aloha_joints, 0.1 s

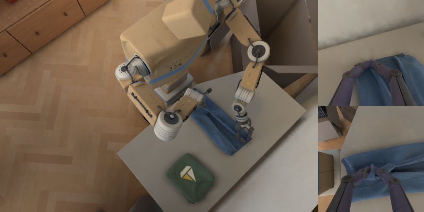R joints 110 10 -118 123 -39 -12 -154, 296 -11 791, 7 41 -91, 99 -15 0, 0, tips 0 -7 147, 0 10 148. L joints 93 -2 -126 66 -29 -26 -127, 612 27 756, 70 -21 -68, -29 -96 0, 0, tips 0 8 147, 0 -8 148. Torso joints 389. Base. Camera 419 -417 1941, -22 17 -96, 65 76 -2
[1.617, -0.043, -2.197, 1.159, -0.511, -0.462, -2.222, 0.00, 0.000, 0.008, 0.147, 0.000, -0.008, 0.148, 1.913, 0.166, -2.061, 2.153, -0.674, -0.205, -2.681, 0.00, 0.000, -0.007, 0.147, 0.000, 0.010, 0.148, 0.389, 0.000, 0.000, 0.000]

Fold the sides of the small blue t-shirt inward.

[1.617, -0.043, -2.197, 1.159, -0.511, -0.462, -2.222, 0.00, 0.000, -0.005, 0.141, 0.000, 0.014, 0.138, 1.903, 0.154, -2.033, 2.162, -0.655, -0.245, -2.663, 0.00, 0.000, 0.019, 0.132, 0.000, -0.027, 0.125, 0.389, 0.000, 0.000, 0.000]
